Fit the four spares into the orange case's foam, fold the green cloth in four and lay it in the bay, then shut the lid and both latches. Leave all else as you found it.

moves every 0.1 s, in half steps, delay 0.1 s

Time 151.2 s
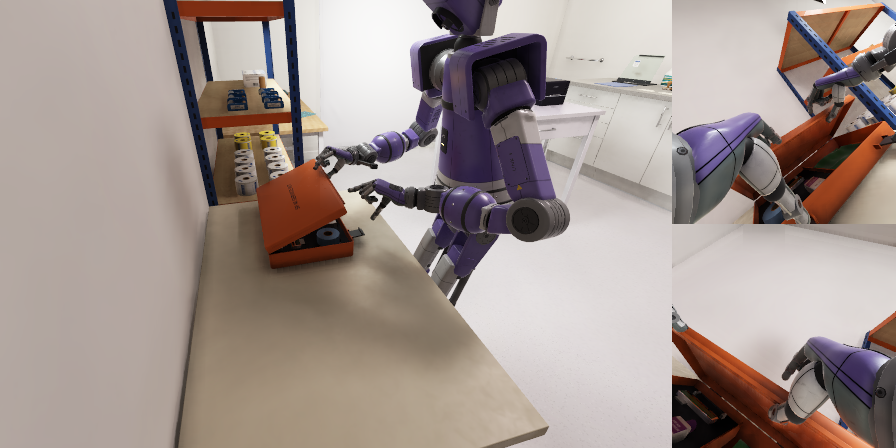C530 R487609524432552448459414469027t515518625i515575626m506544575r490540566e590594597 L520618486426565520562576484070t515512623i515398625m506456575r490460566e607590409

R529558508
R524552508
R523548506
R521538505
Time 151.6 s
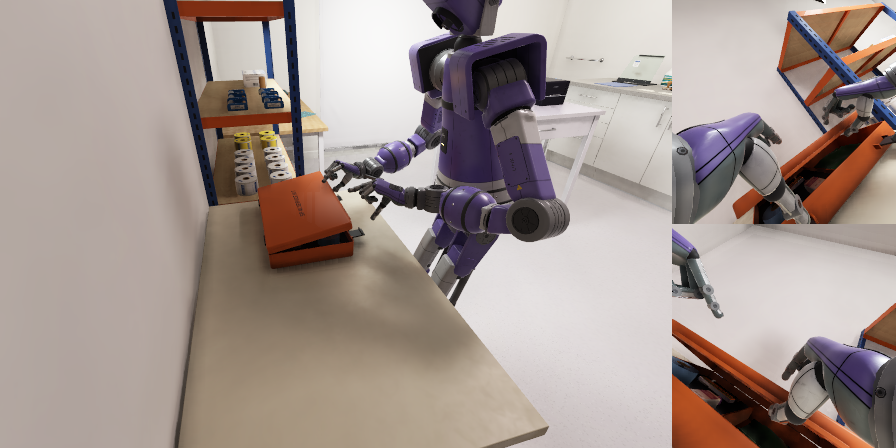C530 R493620525431550447461413470025t516519624i515575626m506544575r490540566e595595594 L520618486426565520562576484070t515512623i515398625m506456575r490460566e607590409

R521528505t500503500
R523518506
R527510508
R529506508t499499500
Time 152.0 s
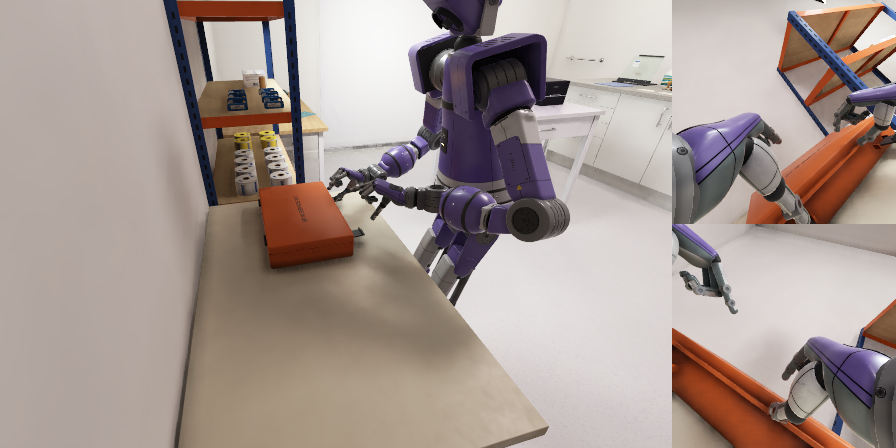C530 R498628527431550448461413470023t516521624i515575626m506544575r490540566e598596593 L520618486426565520562576484070t515512623i515398625m506456575r490460566e607590409

R526502507t499498500
R515500503
Rt500498500
Rt500499500
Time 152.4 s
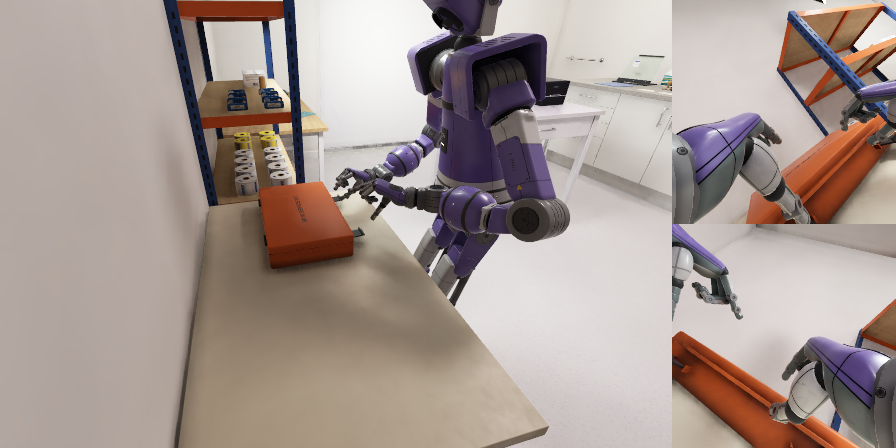C530 R503628528431550448460413470024t515520624i515575626m506544575r490540566e602594594 L520618486426565520562576484070t515512623i515398625m506456575r490460566e607590409

hold
R502498504t500497500i500502500
R512478510505494493500t500492500i500508500
R520462521510488488500t500487500i500513500 L500504500
R511466546514482484500t500484500i500516500 L498528501
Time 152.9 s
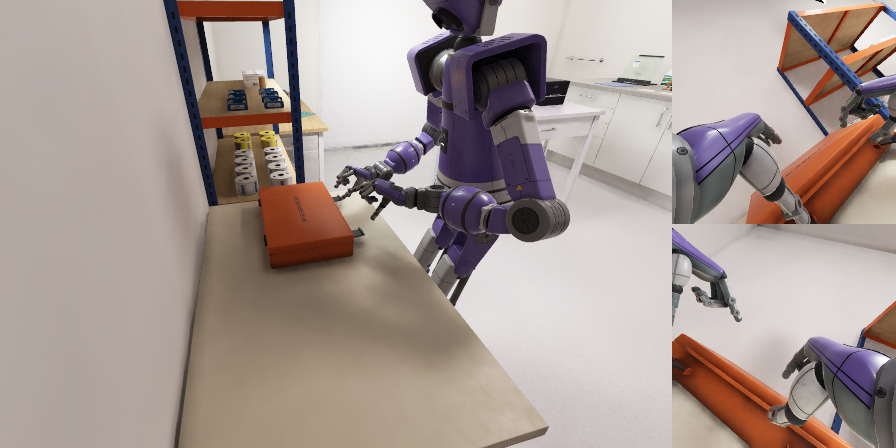C530 R504626529434553447458415466032t515515625i515580626m506544575r490540566e602592597 L520618486426565520562576484070t515512623i515398625m506456575r490460566e607590409

R497490563516480483500t500482500i500517500 L496554500
R484530551511486487500t501485500i500513500 L487568498
R480562526t500487498i500512498 L479566495
R469548501 L470536491
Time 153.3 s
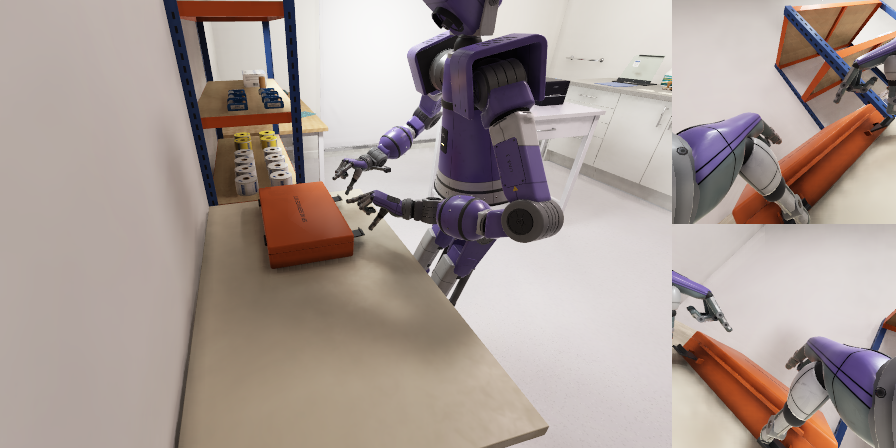C530 R504626539445564446455423455061t515495625i515599626m506544575r490540566e595580612 L518628486426564520562576484070t515512623i515398625m506456575r490460566e606592411

R459514490 L462500488
R461480491 L465472489
R472462494 L474460493
R474456493 L474458493t498497501
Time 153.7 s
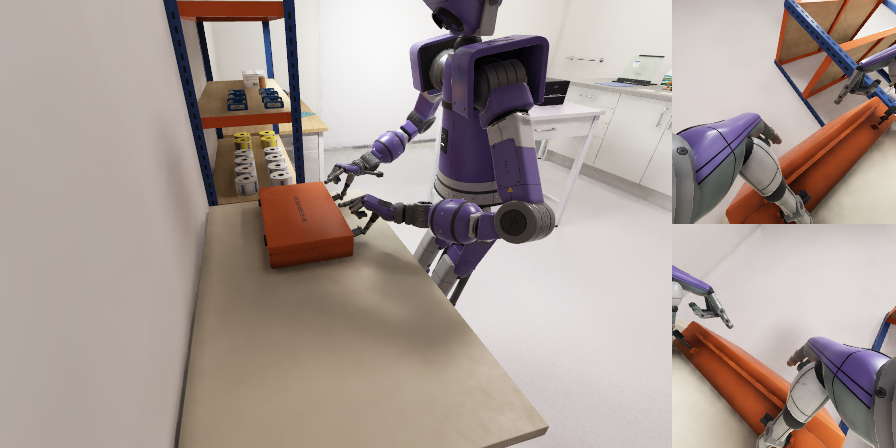C530 R497629538446564446455423455073t516487623i515605624m506544575r490540566e588583610 L511629484426565520563576484073t516515622i515398625m506456575r490460566e603593412

R473464492 L473466492t498497501
R473474492 L473476492
R477484494 L477484494
R485490497 Lt500498501
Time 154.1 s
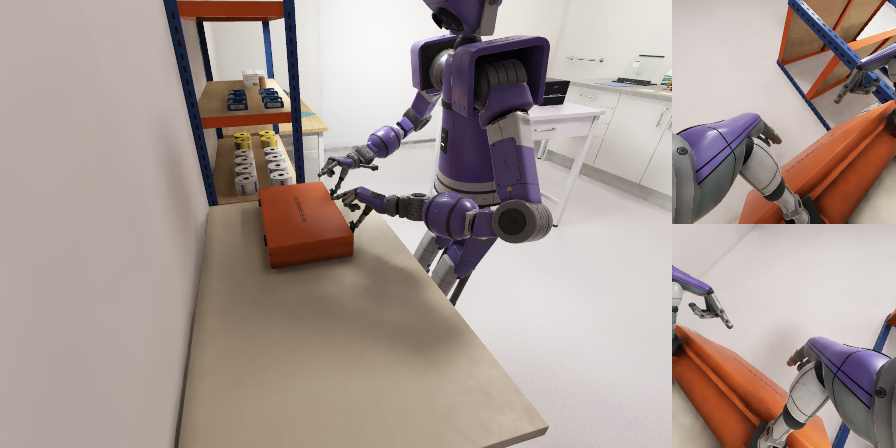C530 R491623537446564446455424454072t515487623i515605624m506544575r490540566e584581612 L506623483426565520563576484070t514512623i515398625m506456575r490460566e601592410

L495496498t501500500
hold
hold
hold
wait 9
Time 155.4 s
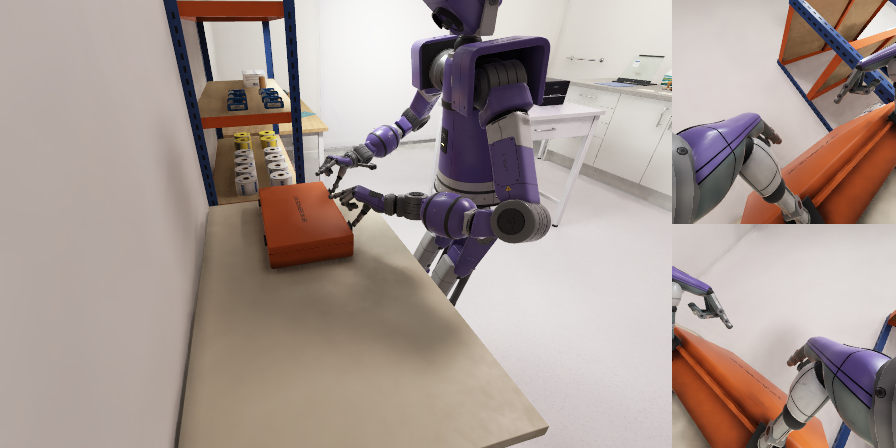C530 R490622537446564446455423454072t515488623i515605624m506544575r490540566e583581612 L505622482426565520562576484070t515512623i515398625m506456575r490460566e600592410

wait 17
R523488506 L523488506
R545472513 L545472513e521490489
R553446515 L555446514e523484483
R547426512 L547426512e520482483
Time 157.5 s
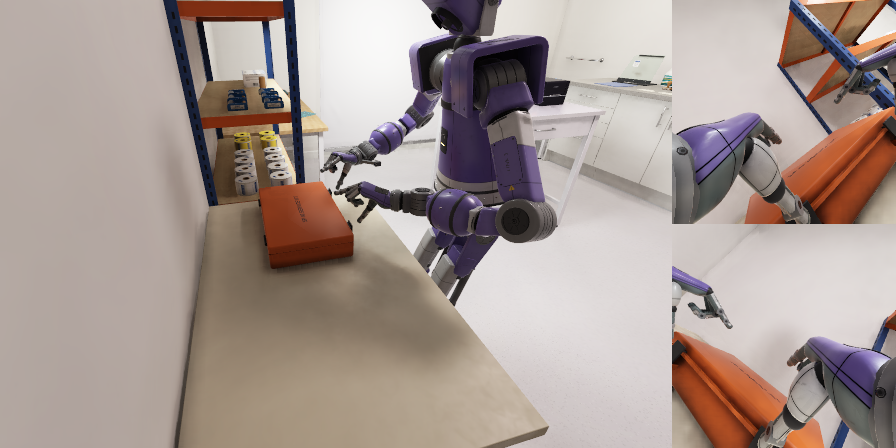C530 R496618538446565446454424454072t515488623i515605624m506544575r490540566e587579614 L511618484426565520563576484070t515512623i515398625m506456575r490460566e602591409

R539416509 L539418509e517482484
R531426507 L530426509e510488488
R521448505 L522446507
R513466502 L513466504
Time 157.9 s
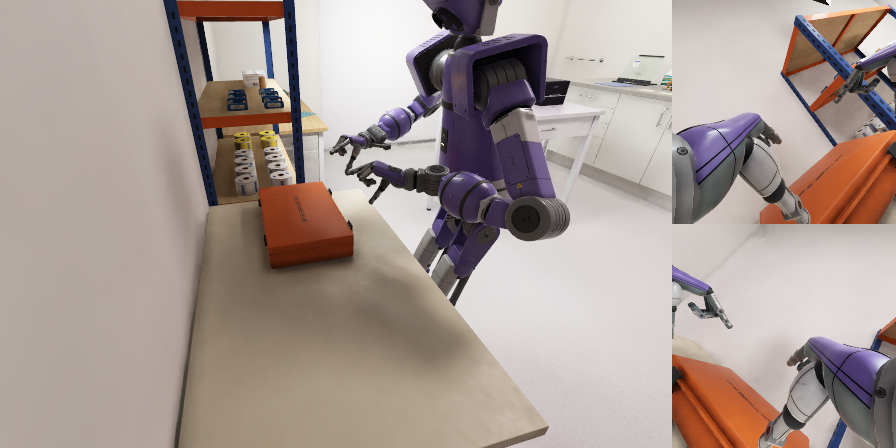C530 R503602540446565446454424454072t515488623i515605624m506544575r490540566e595569620 L518602486426565520563576484070t515512623i515398625m506456575r490460566e605588406

L505486502
R500496500 L500496500
hold
R500500500
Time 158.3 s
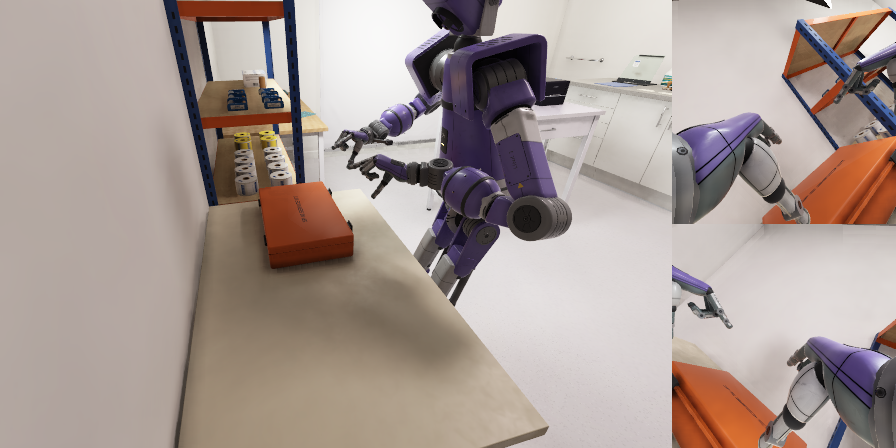C530 R504599540446564446455423454072t515488623i515605624m506544575r490540566e596566621 L519599486426565520563576484070t515512623i515398625m506456575r490460566e606587406

hold
hold
hold
hold
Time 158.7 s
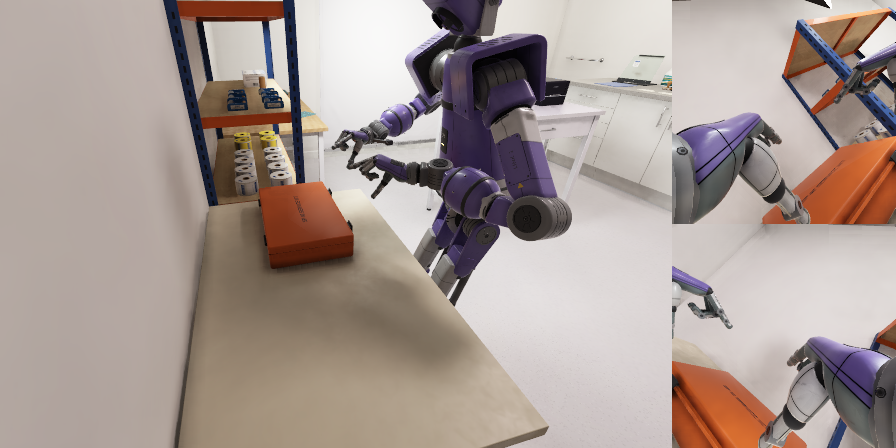C530 R505599540446564446455423454072t515488623i515605624m506544575r490540566e597566621 L519599486426565520562576484070t515512623i515398625m506456575r490460566e606587406

hold
hold
hold
hold
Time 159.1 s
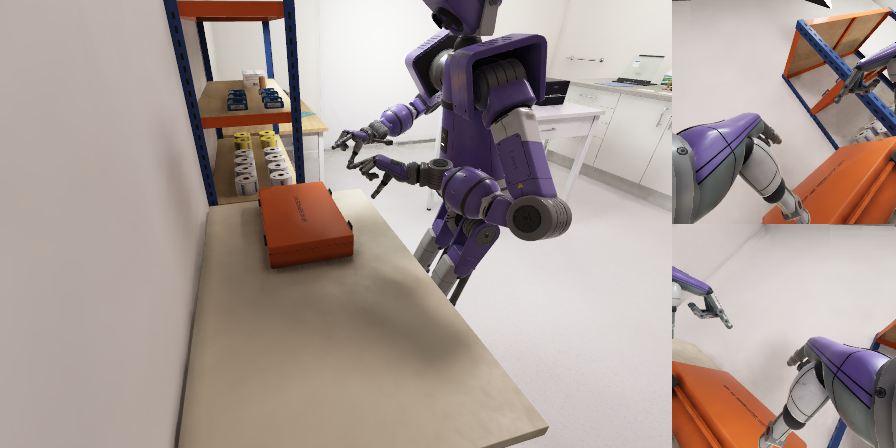C530 R505599540446564446455423454072t515488623i515605624m506544575r490540566e597566621 L519599486426565520562576484070t515512623i515398625m506456575r490460566e606587406

done
